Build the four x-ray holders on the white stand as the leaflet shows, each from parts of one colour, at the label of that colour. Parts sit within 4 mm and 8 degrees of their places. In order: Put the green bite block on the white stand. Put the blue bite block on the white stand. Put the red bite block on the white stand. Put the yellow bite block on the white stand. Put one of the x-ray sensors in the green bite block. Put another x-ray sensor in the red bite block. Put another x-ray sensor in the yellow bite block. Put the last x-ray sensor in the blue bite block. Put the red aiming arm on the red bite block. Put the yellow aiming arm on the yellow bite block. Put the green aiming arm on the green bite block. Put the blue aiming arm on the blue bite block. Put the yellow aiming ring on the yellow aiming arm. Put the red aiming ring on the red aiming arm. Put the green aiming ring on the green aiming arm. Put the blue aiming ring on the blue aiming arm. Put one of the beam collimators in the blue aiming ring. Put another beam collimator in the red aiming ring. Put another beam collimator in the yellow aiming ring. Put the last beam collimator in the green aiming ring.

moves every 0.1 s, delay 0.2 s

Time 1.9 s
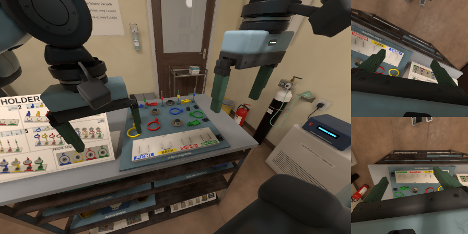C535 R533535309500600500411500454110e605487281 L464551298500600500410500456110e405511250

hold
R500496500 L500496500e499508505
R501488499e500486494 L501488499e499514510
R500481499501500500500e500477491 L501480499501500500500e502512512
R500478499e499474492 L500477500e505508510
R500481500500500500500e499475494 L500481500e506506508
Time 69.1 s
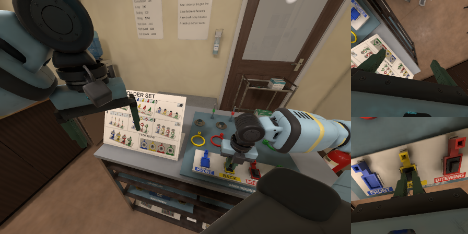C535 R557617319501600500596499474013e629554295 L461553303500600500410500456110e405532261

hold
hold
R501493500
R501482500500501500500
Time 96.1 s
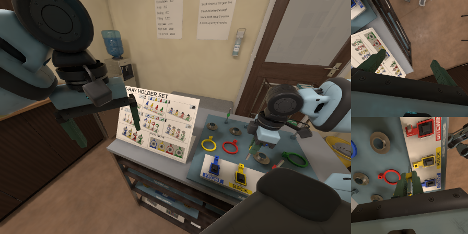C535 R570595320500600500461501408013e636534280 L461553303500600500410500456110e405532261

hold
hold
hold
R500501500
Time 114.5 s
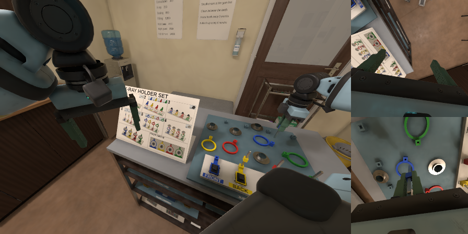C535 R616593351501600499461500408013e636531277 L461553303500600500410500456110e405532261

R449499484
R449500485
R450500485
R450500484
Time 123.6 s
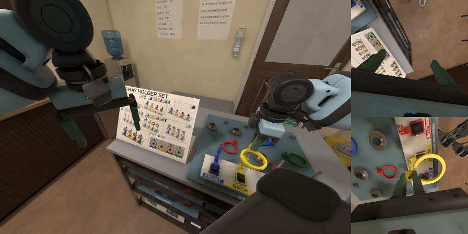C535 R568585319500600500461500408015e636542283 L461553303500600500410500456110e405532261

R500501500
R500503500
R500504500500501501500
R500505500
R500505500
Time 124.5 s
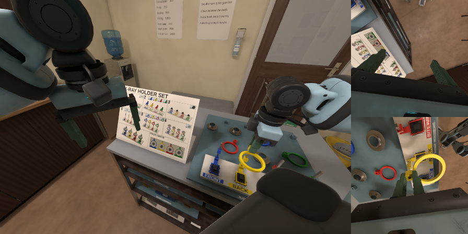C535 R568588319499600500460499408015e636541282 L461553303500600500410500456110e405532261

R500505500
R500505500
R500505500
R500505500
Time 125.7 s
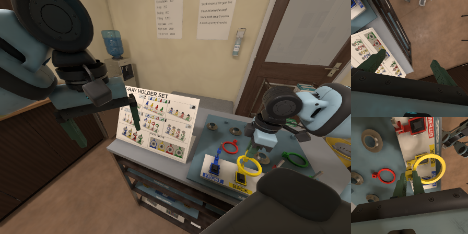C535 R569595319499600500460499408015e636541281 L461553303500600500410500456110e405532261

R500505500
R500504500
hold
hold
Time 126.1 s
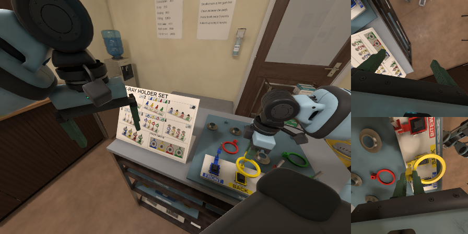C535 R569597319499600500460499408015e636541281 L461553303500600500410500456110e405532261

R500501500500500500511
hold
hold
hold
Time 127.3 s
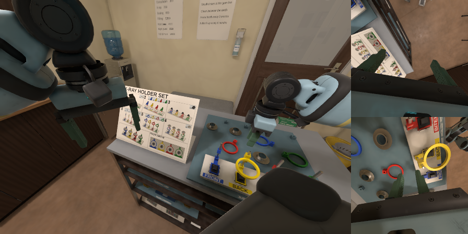C535 R572588332499600499450499413032e634545287 L461553303500600500410500456110e405532261

R512525543501516500500
R511531539501514499500
R508535531501512499500
R505537520501509499500
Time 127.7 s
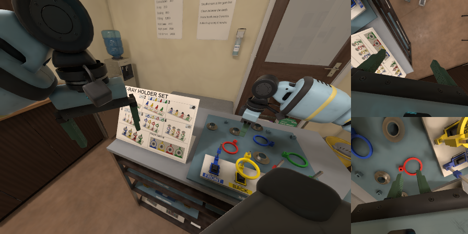C535 R578599351499600499432499427032e629551295 L461553303500600500410500456110e405532261

R503533510501505500500
R501524503
R500515501
R500507500
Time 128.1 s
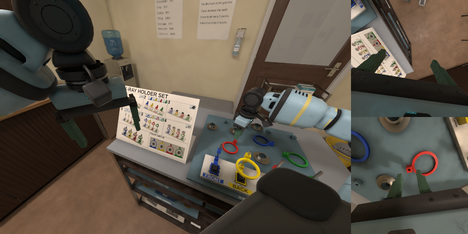C535 R579612356500600499426499433032e628554297 L461553303500600500410500456110e405532261

hold
hold
hold
R500503500500501499500
R500508500
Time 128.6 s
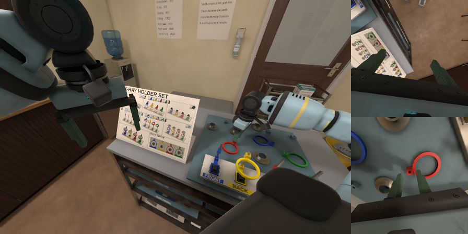C535 R579614356500600500426500433032e628554297 L461553303500600500410500456110e405532261

R500511500
R500512500
R500510500
R500507500
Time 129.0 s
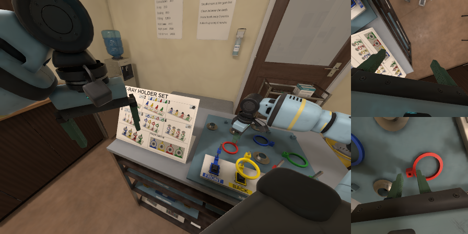C535 R579618356501600500425500434032e627555297 L461553303500600500410500456110e405532261

R500504500
R500502500
hold
R500500500500500500477
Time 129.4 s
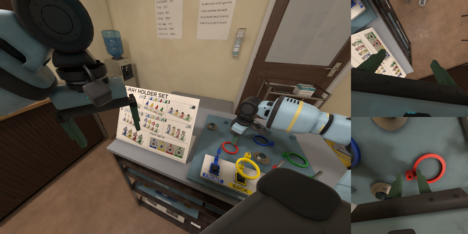C535 R579620356500600500425500434032e627556297 L461553303500600500410500456110e405532261

hold
hold
hold
hold
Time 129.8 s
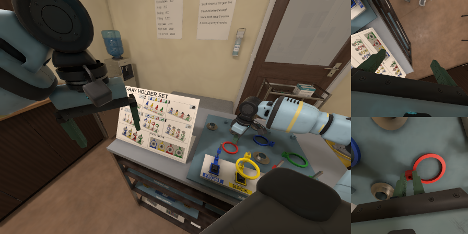C535 R579620356500600500425500434015e627556297 L461553303500600500410500456110e405532261

hold
R500487499
R500471499
R500459500
R501453499
R503452491499497500500
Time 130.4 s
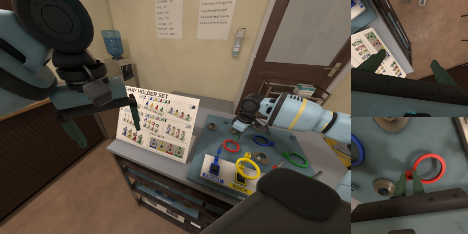C535 R579612356501600500425500434015e628554297 L461553303500600500410500456110e405532261

R505456480499493500500
R508464468500490500500
R511473459500488500500
R513481454499487500500e520478461
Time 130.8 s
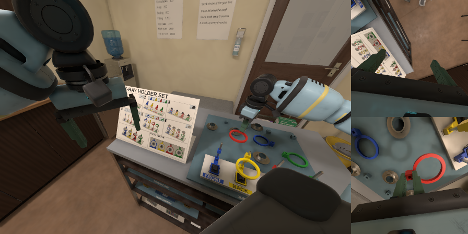C535 R581592350500600500430500429015e632548291 L461553303500600500410500456110e405532261

R513486451499486500500
R513490451499486500500
R512493451499486501500
R511497455499488501500
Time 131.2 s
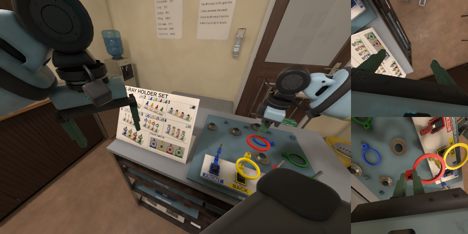C535 R586583330501600500446501416015e639537272 L461553303501600500410500456110e405532261

R510501461499491500500e505491458
R507506474500495500500
R504509487500497500500
R501506495
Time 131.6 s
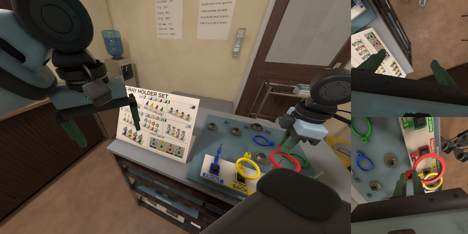C535 R591582311501600500460500408015e642532253 L462553303501600500410501456110e405532261

R500502499499500500500
hold
R500500500
hold
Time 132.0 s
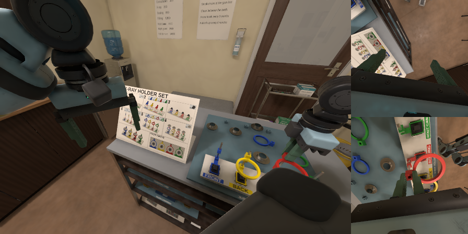C535 R591584309500600499461499408015e642532252 L462553303500600500410500456110e405532261

R501502500
R501504500501501500500
R500505501
R500505500
R500505500
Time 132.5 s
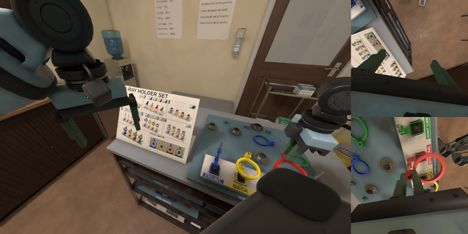C535 R591586309500600500461500408015e642532251 L462553303500600500410500456110e405532261

R500505500
R500505500
R500505500
R500505500
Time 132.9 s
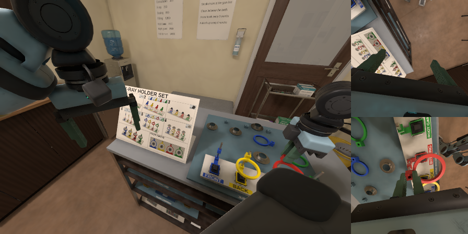C535 R591588309500600500461500408015e642532251 L462553303500600500410500456110e405532261

R500505500
R500505500
R500505500
R500505500
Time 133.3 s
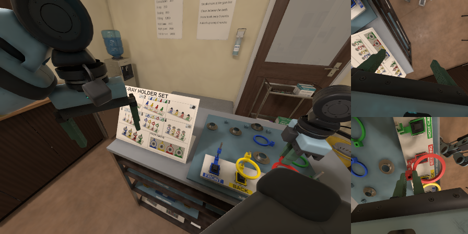C535 R591590309500600500461500408015e642531251 L462553303500600500410500456110e405532261

R500505500
R500505500
R500505500
R500505500
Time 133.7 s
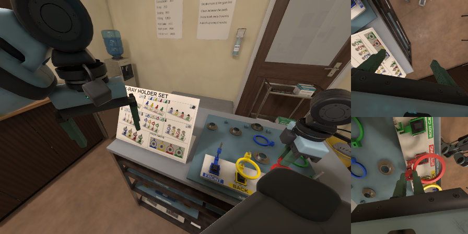C535 R592593309500600500461500408015e642531251 L462553303500600500410500456110e405532261

R500505500
R500505500
R500505500
R500505500
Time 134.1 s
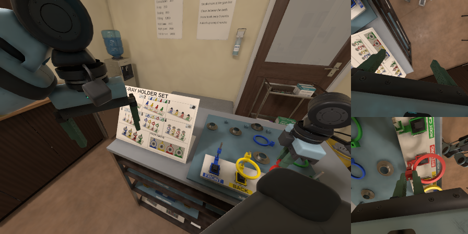C535 R592595309500600500461500408015e642531252 L462553303500600500410500456110e405532261

R500505500
hold
hold
hold
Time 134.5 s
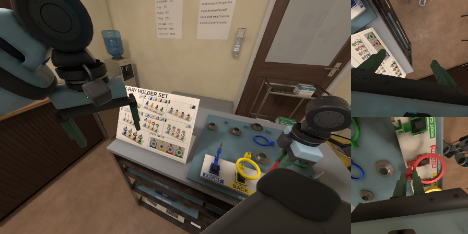C535 R592597309500600500461500408015e642531252 L462553303500600500410501456110e406532261

R500501500500500500511
hold
hold
hold
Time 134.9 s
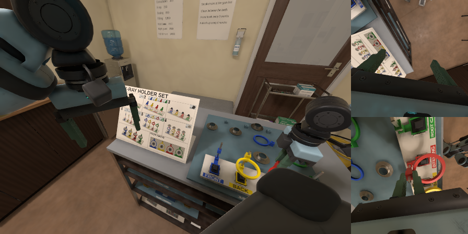C535 R591597309500600500461500408026e642531252 L462553303500600500410500456110e405532261

R500493500
R500480501e501503498
R507474505e501503497
R519478513499501501500e500501498
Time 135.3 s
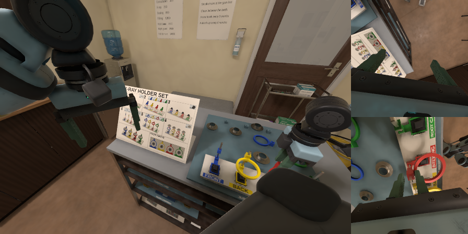C535 R591595309500600500461500408026e642532251 L462553303500600500410500456110e405532261

R530490521499502501506e500500499
R537505526500503500500e500500502
R540517528500503499500e500501506
R540523529500503499500e500503510
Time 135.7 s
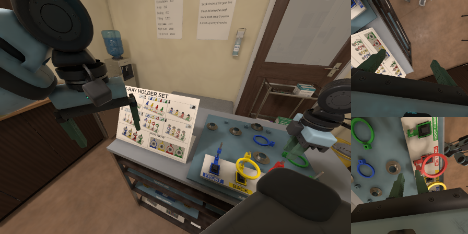C535 R601588316499600499459499409032e642532251 L462553303500600500410501456110e405532261

R538527528500503500500e500505512
R536530526501503500500e500506514
R533533523501502499500e500508515
R528533519500502499500
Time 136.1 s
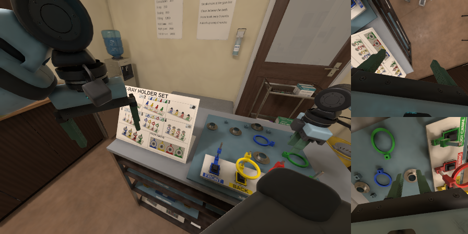C535 R619598328499600499454499411032e642534256 L462553303500600500410501456110e405532261

R520529515
R513522510501501499500
R508514506
R503506502
